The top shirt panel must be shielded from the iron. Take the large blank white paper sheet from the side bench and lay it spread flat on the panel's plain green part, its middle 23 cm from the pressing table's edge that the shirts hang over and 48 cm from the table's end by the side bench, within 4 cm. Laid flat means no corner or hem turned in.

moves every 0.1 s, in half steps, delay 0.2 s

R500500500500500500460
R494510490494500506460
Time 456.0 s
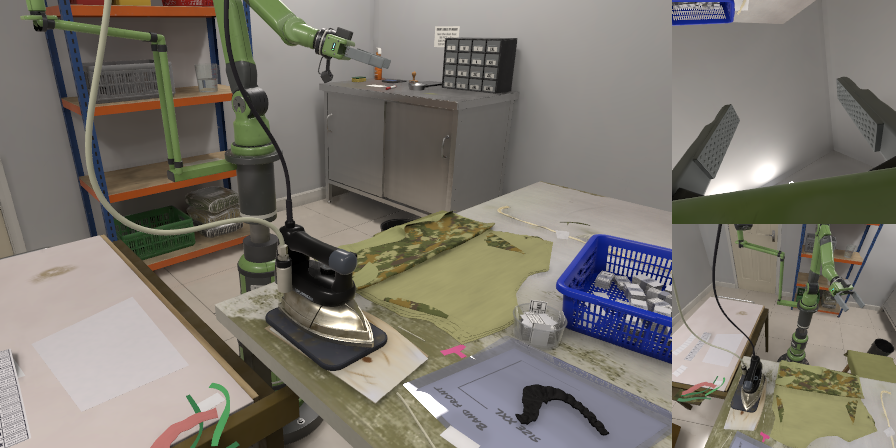C522 R530519561592531476523508597104

R483526473483500514460
R471546450472500526500
R459560429463500534460
R448568417456500542460
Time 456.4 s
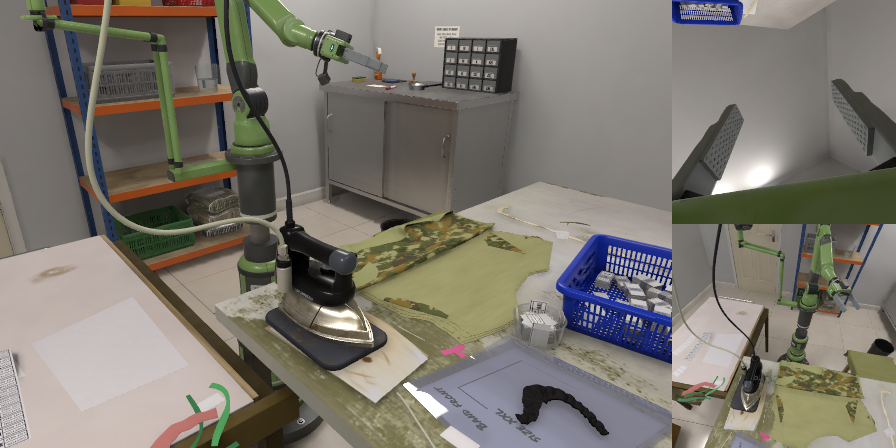C522 R527523556589536472521520596080

R437572411453498547466
R431570410456496551500
R429566409458494552500
R427562408461492554500
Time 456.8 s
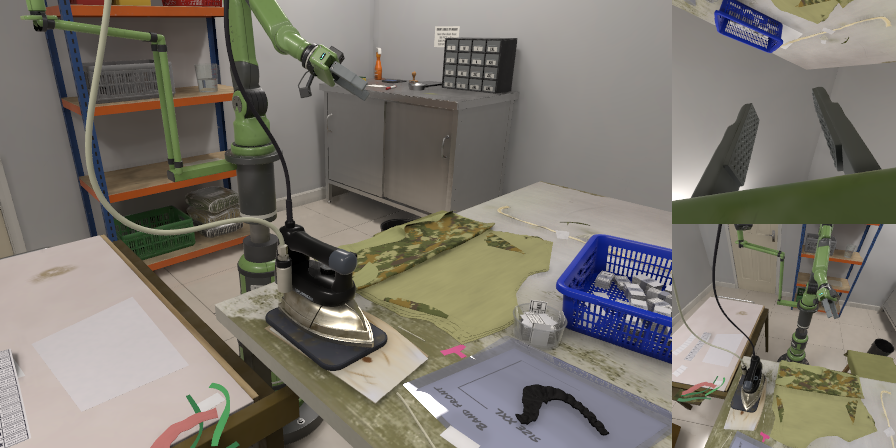C522 R517536541578550462510550586049

R423558408462490557500
R419556406466488559500
R419556407469488561500
R414554407474486561500
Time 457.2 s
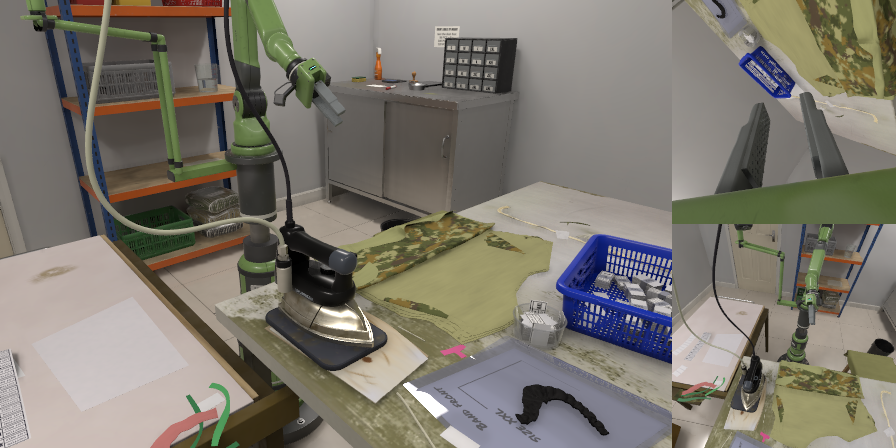C522 R502548523559564451481570569032

R410554407477486563500
R406552405481484563500
R403554406485484565500
R402552408489482565500
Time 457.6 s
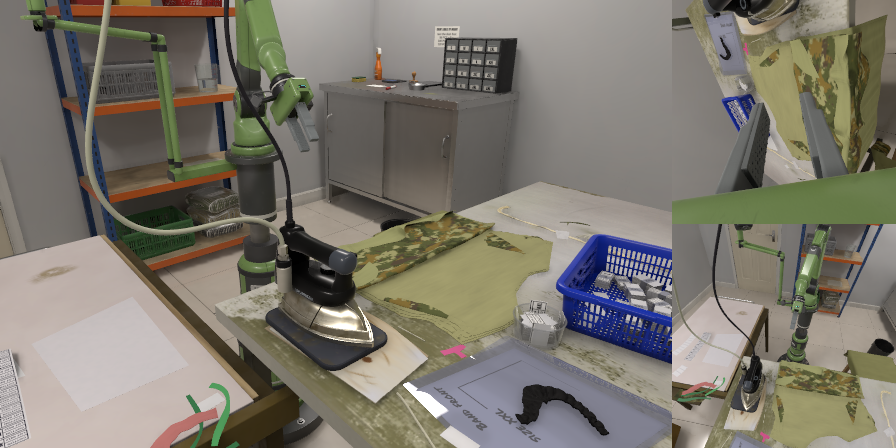C522 R484560504534575444445565553032

R404552409492480564500
R403552410498478563500
R402552412501478564500
R400554416506476565500
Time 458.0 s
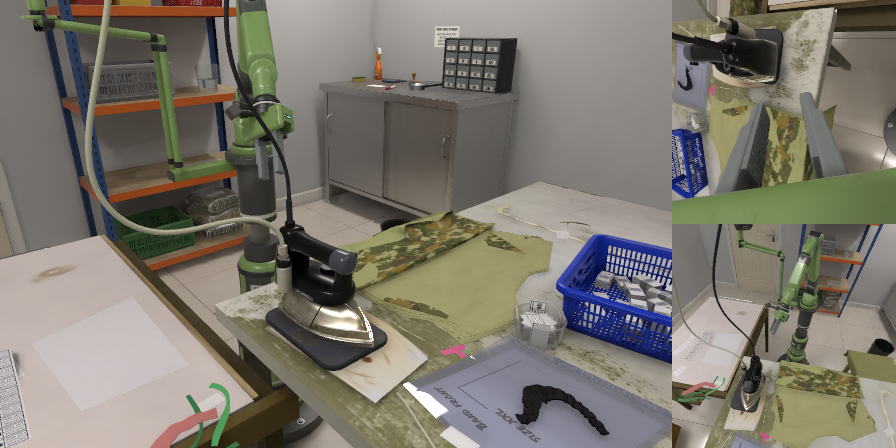C522 R464571485508580441416537539032

R401554418507474561500
R402558421511472559500
R404558425514470558500
R404560429517468557500
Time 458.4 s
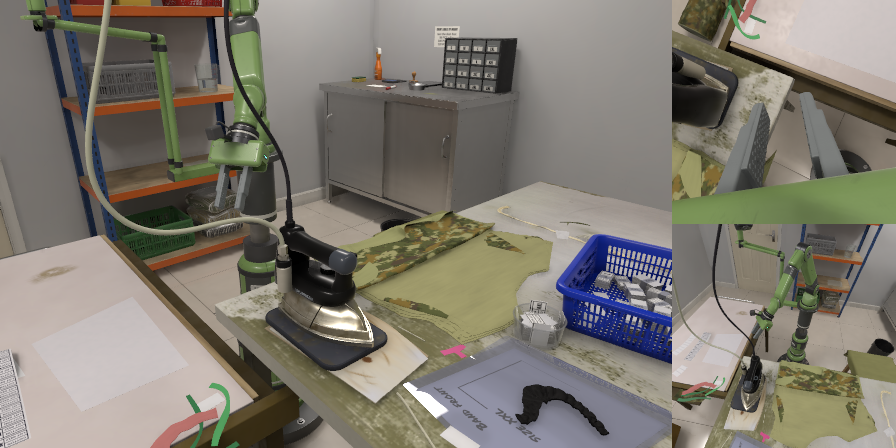C522 R444583469483581444403495523032

R402564433519466556500
R404570438523466554500
R405576444526466553500
R406582451526466548500
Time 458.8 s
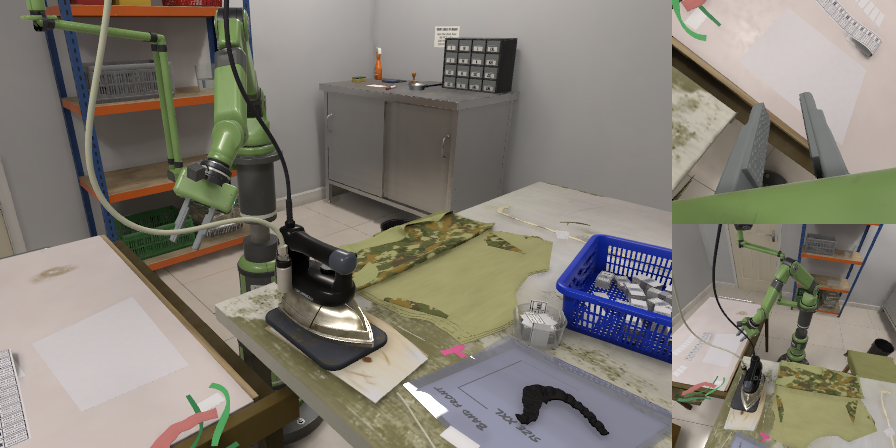C522 R424596455464577448410456497032

R409588457528468545500
R420594467525472537500
R436596476522478530500
R456586485514484519500
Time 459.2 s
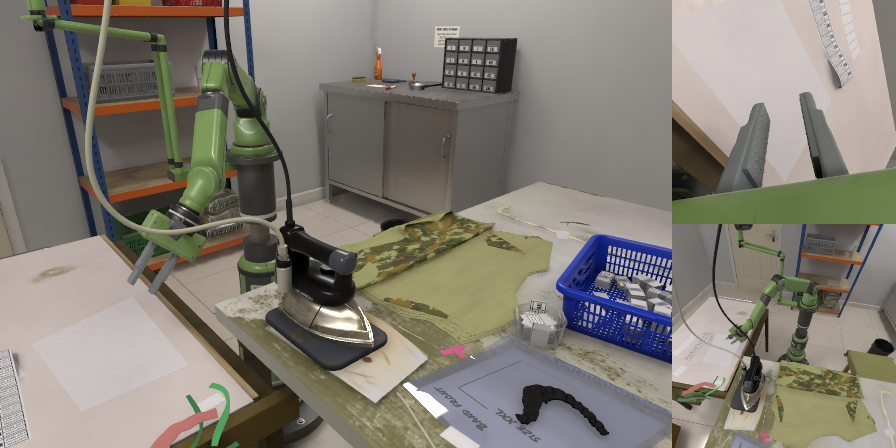C522 R403616445449573454436432464032

R475568491508492511500
R491540495
R499518497
hold
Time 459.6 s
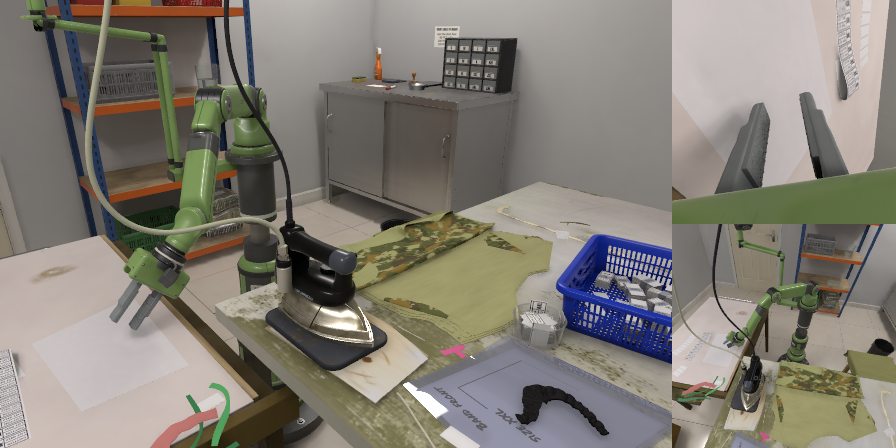C522 R396629443445571455445430455032

R501500498500498500500
hold
hold
hold
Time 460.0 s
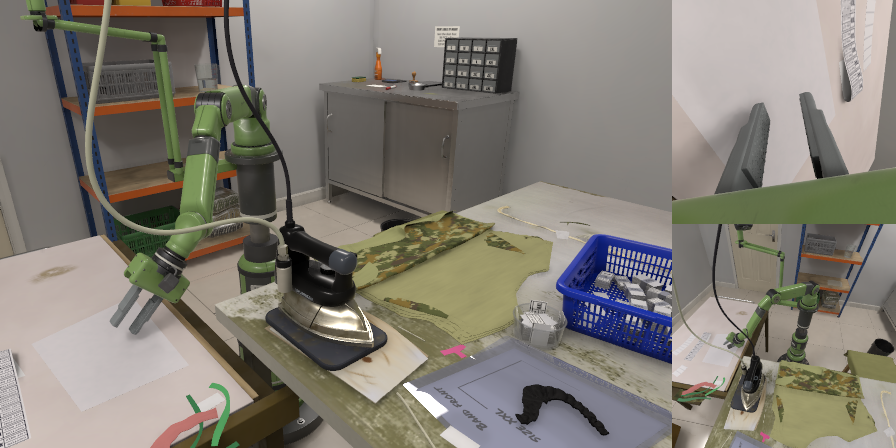C522 R396631443446571455446429454032

R500504500
R500508500
R498510499
R499510497
R498510499
R500508500
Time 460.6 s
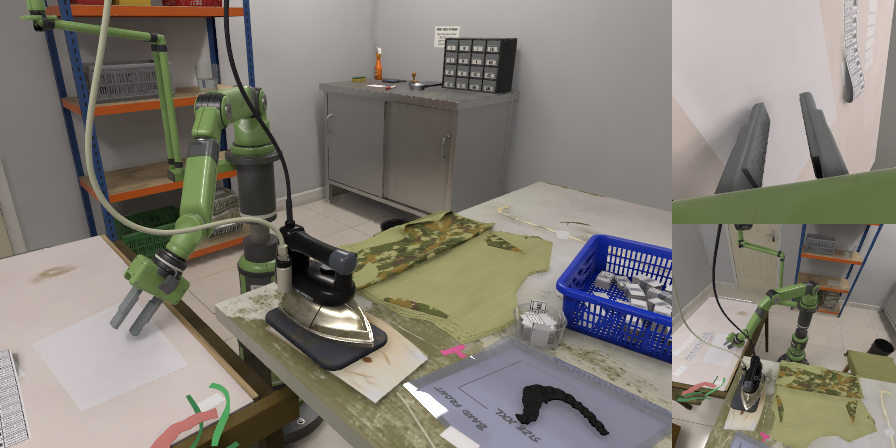C522 R396632443446571455446429455032

R500506500
R500506500
R500508500
R500508500
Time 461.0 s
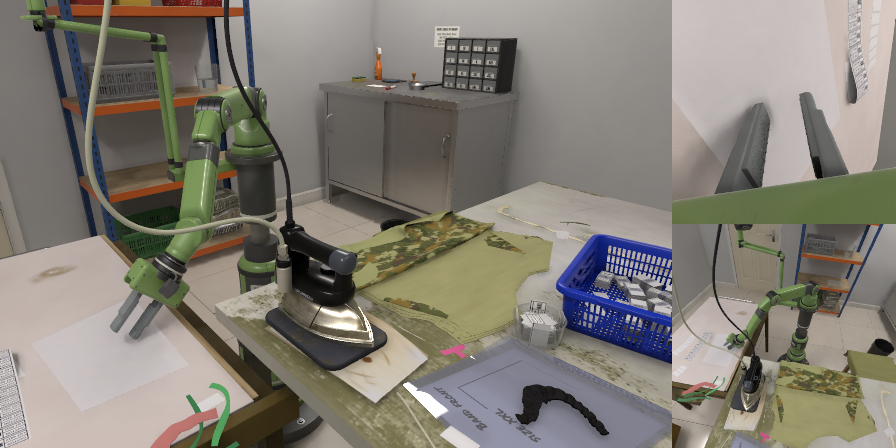C522 R396633443446571455446429455032

R500500500
hold
hold
hold
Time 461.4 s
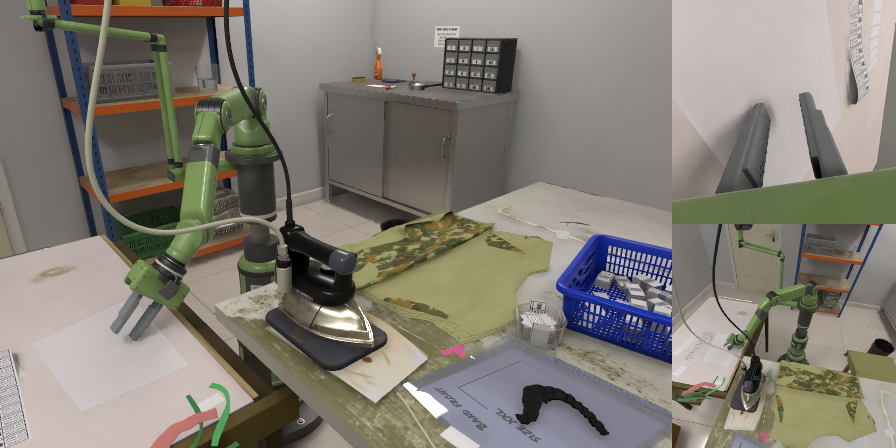C522 R396634443446571455446429455032

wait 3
R500502500
R502504501
R512504511
R526504523
R541504534
R548504538
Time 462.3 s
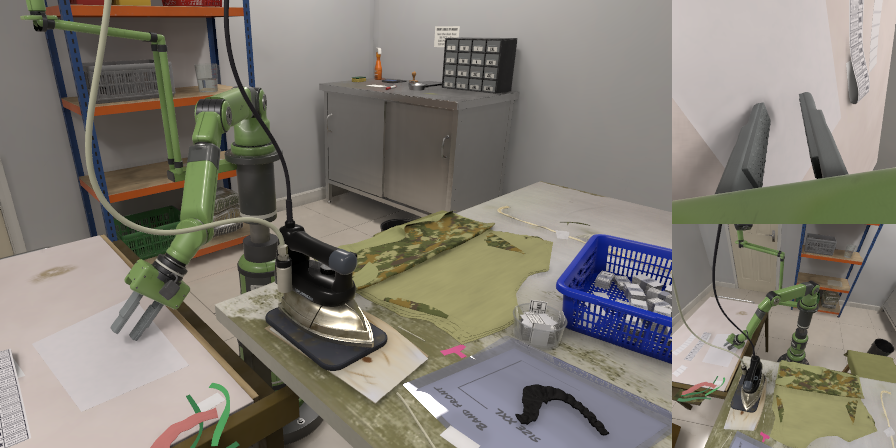C522 R396634443446571455446429455031

R550504541
R549504543
R545504538
R536504531
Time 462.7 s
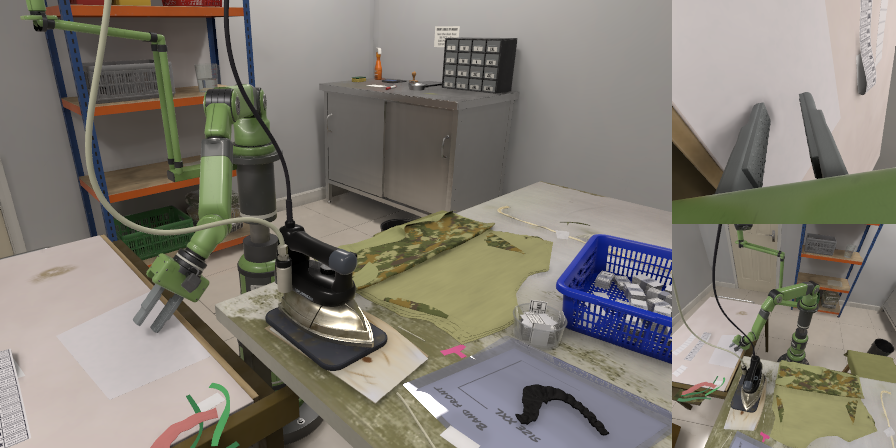C522 R406634451446570454446429455031

R522504519
hold
hold
hold
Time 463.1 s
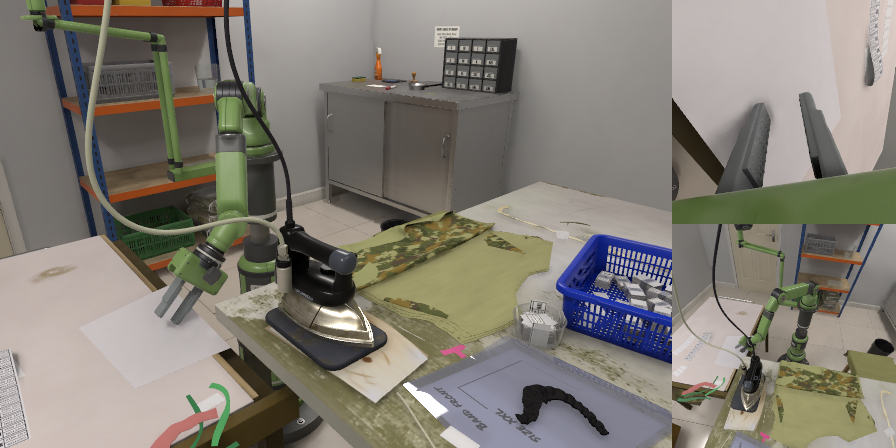C522 R412634456446570455446429455031

R510490510496502503500
R521478520494502506500
R535476528492502511500
R543484537491502513500
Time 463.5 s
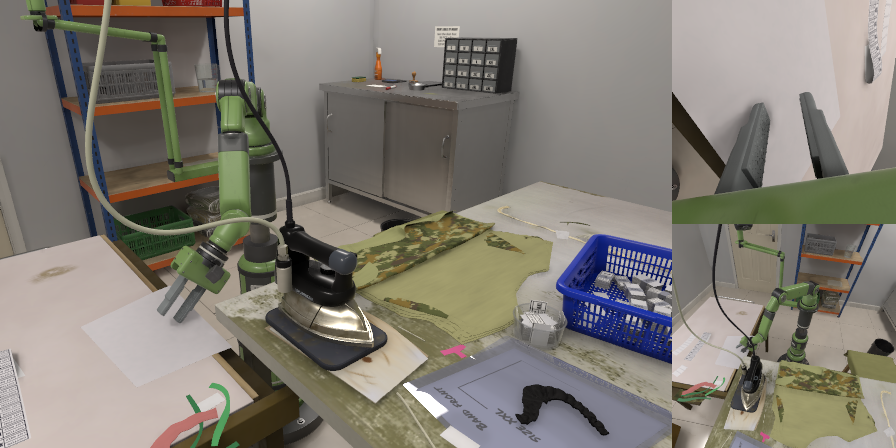C522 R414632458444569454447427457032

R549494540487500516500
R548504538486500517500
R536526529487500516500
R520542518488500514500
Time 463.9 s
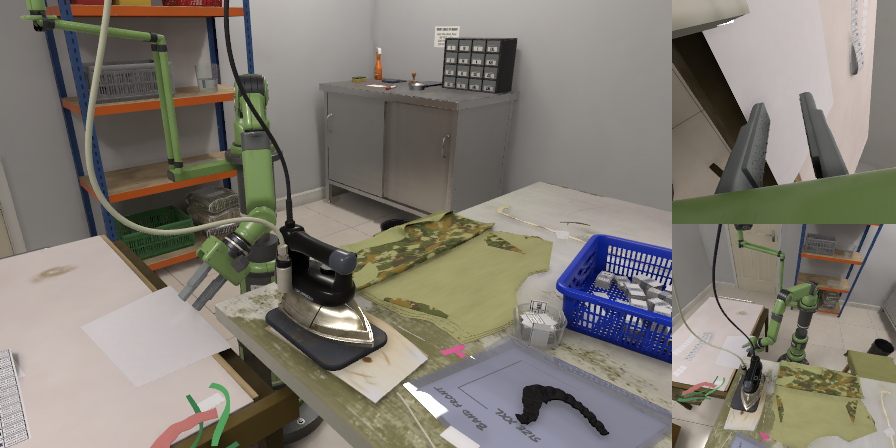C522 R422630465438560449454420462032

R493542496492500510500
R471528477
R464512471
R471504477
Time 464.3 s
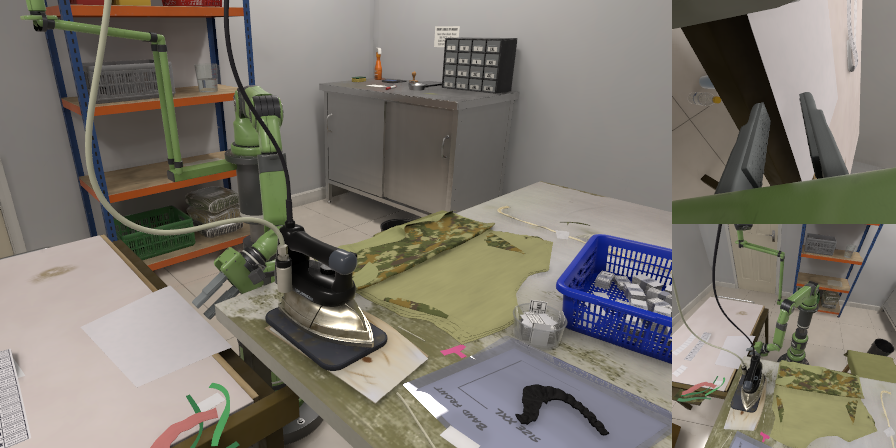C522 R424637467433550445461414468032

R484500487
R496500495
hold
R501500498498500499468
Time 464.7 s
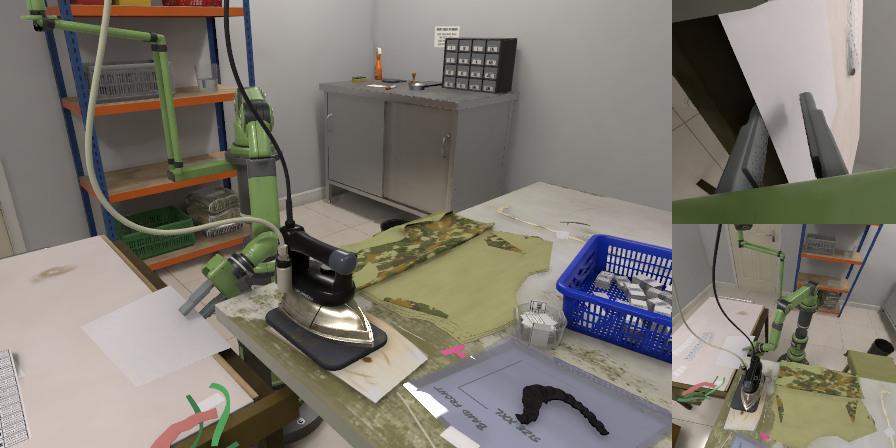C522 R419638463433551446461414468032

R500500500
hold
hold
hold
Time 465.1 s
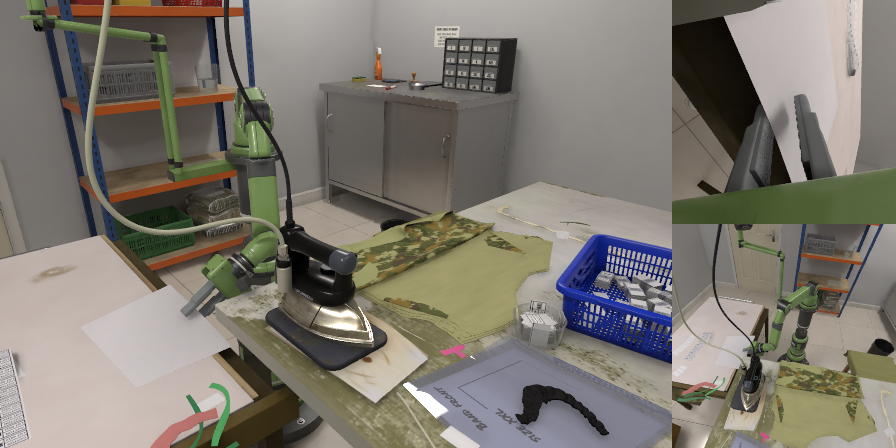C522 R419638463433551445460414469016

hold
R500500500
R493486496
R487466491503500499500
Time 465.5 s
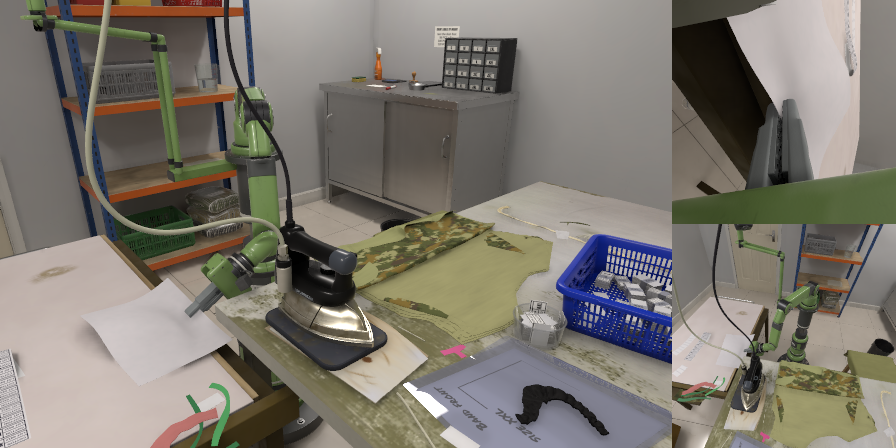C522 R419637462433550445461413469002

R480440482504500497500
R478420479505500496500
R479408484506500494500
R485406490506502494500
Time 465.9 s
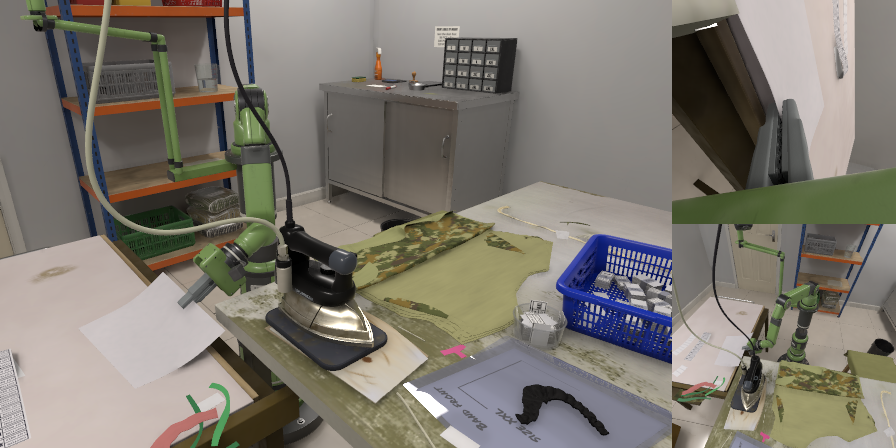C522 R416626459434553446459415467002

R493418496506500494500
R497436501505500496500
R499462502
hold
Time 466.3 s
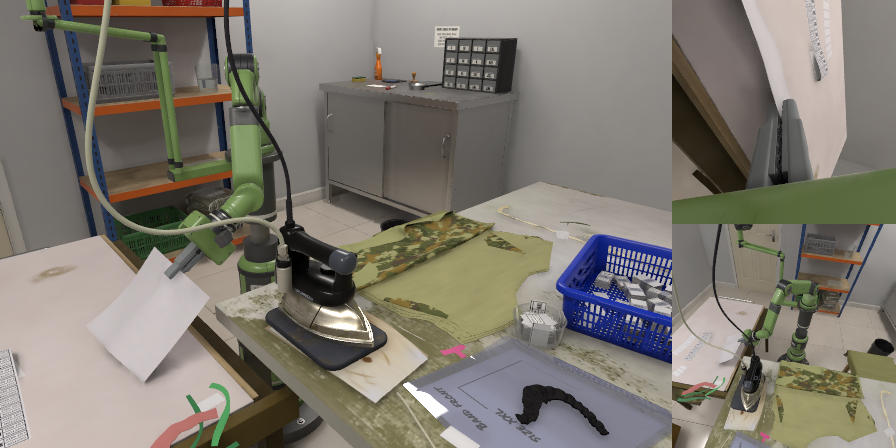C522 R414611458437557448456418464002

hold
hold
R500500500
hold
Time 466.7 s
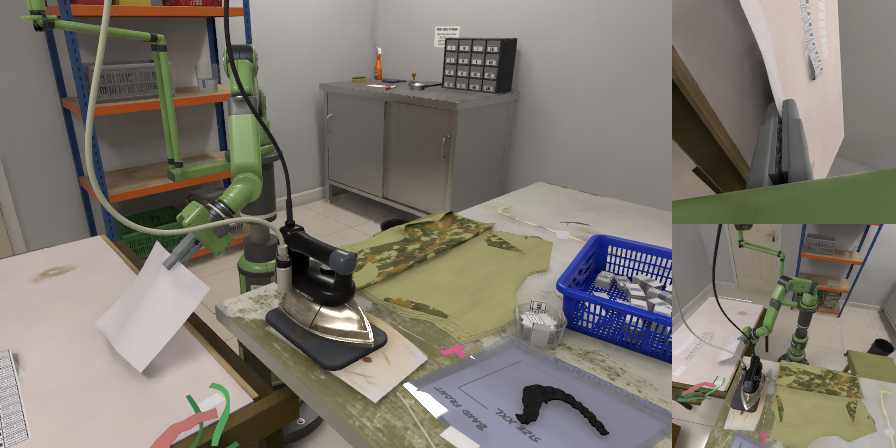C522 R414608458436558448456418464002

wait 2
R499468502502500496500
R498434504506500494500
R505402512509498491500
R513392526514494492500
R531388547515486490500
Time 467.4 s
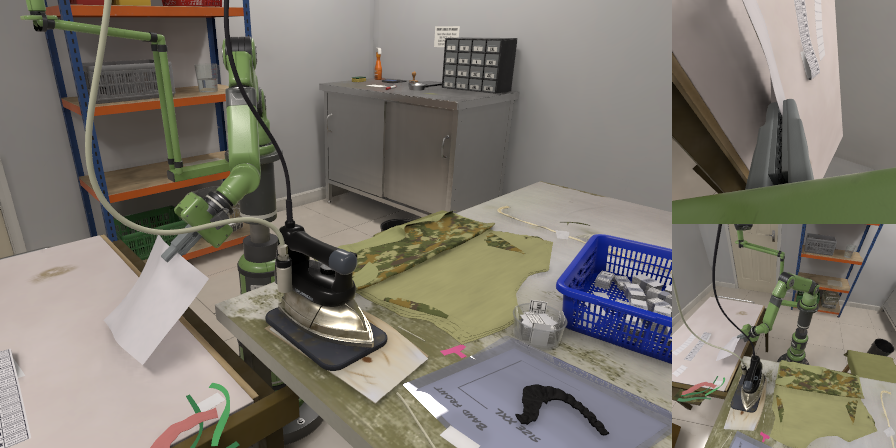C522 R414601459438560449454420462002

R546400566517480489500
R560420586516474488500
R570438593515472490500
R583452598511468492500
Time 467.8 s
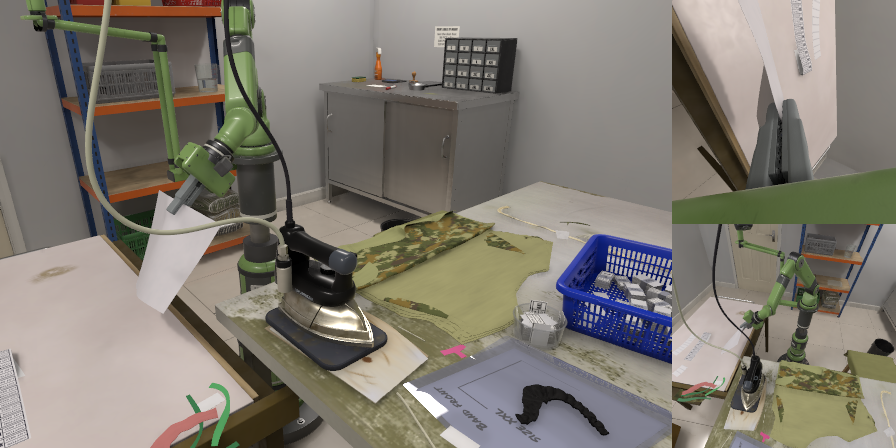C522 R420580467447568450453427451002

R591460596508468493500
R602470588507466492500
R614478574504464493500
R627486556501462494500
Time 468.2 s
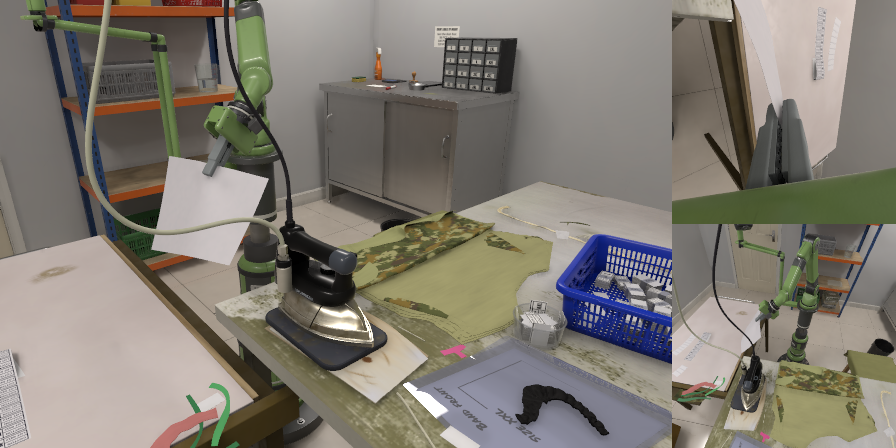C522 R435569486462575446461434436002

R637490537500460496500
R642494519496460498500
R646496505494462499500
R646498496494464499500
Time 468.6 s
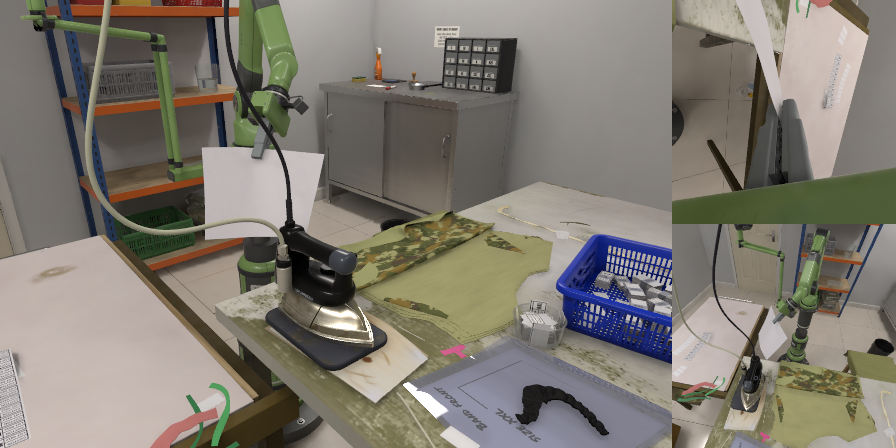C522 R460565498480577439476436427002

R644498490492466498500
R646500484490468497500
R648500481489470496500
R646502475489472496500
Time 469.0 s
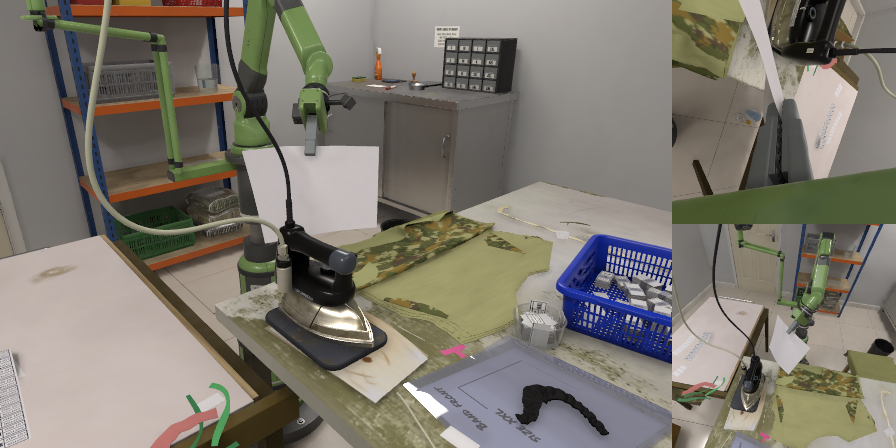C522 R489564498496574433494433426002

R643504471487474495500
R643510464484474496500
R641514463484474496500
R640520461484474496500
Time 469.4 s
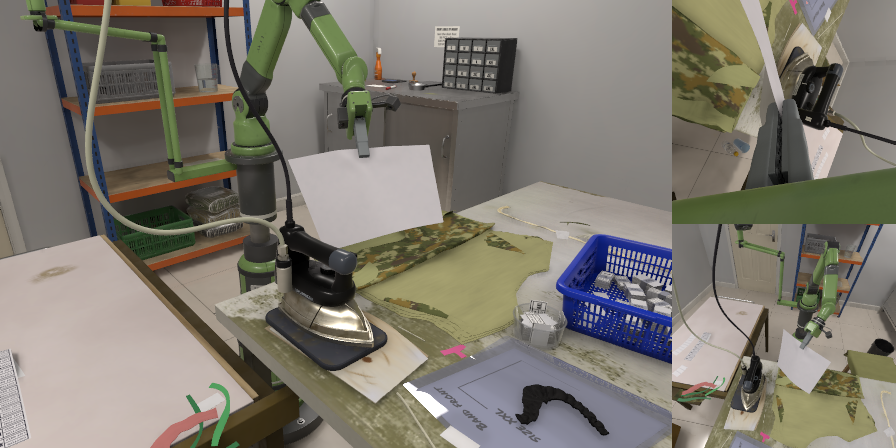C522 R518564494511568428506427432002

R638526461482474495500
R635536462481472494500
R630546467481472497500
R611554477483474498500
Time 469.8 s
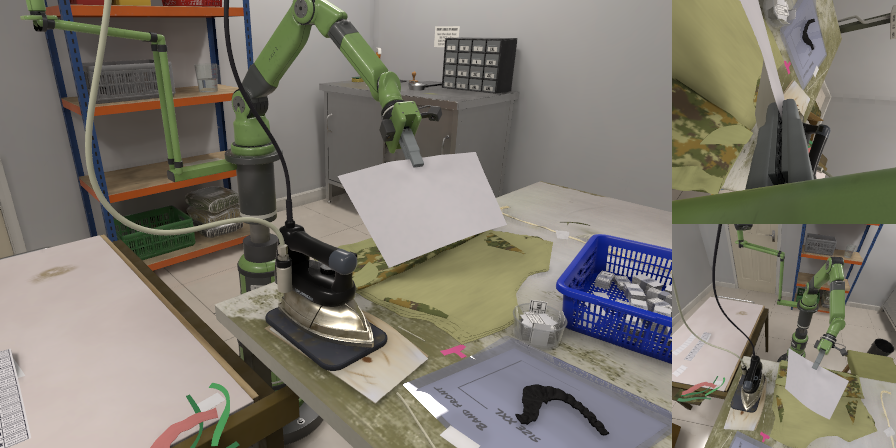C522 R549568485528558424516419444002

R589562487486478497500
R558570502491480500500
R530576516499484502500
R502578529503486504500
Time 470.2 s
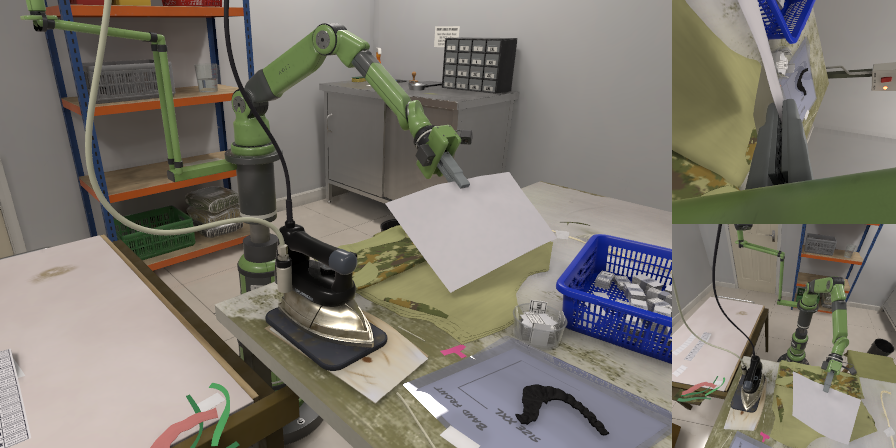C522 R568577481540550423522414455002

R482574538506490506500
R472572542510492508500
R471570541511492506500
R473574537511492506500
